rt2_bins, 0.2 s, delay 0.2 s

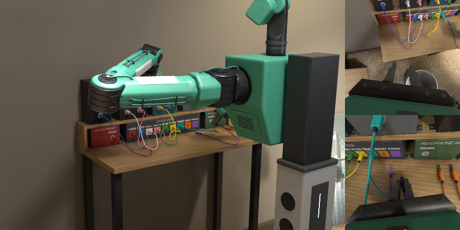R 667 -235 68, 63 14 -77, 21 -98 0, 12. L 432 325 287, 44 -15 -88, -35 -94 -1, 34. Base. Camera -1108 1249 632, 80 -55 -22, -56 -83 1

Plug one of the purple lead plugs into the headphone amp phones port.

0 125 116 137 128 128 119 254 128 128 128 128 128 128 175 128 128 128
